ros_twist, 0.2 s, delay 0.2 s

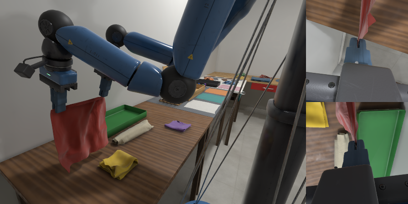R 495 207 276, 27 10 -96, 94 18 28, 2. L 474 396 275, 23 0 -97, -97 -7 -23, 3. Base. Camera -2 626 456, 50 -80 -32, -84 -54 4

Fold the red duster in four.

right_twist: {linear: {x: -0.034, y: -0.071, z: 0.040}, angular: {x: -0.07, y: -0.09, z: -0.19}}
right_gripper: {position: 0.002}
left_twist: {linear: {x: -0.012, y: -0.076, z: 0.044}, angular: {x: 0.04, y: -0.12, z: -0.07}}
left_gripper: {position: 0.002}
cmd_vel: {linear: {x: 0.000, y: 0.000}, angular: {z: 0.00}}
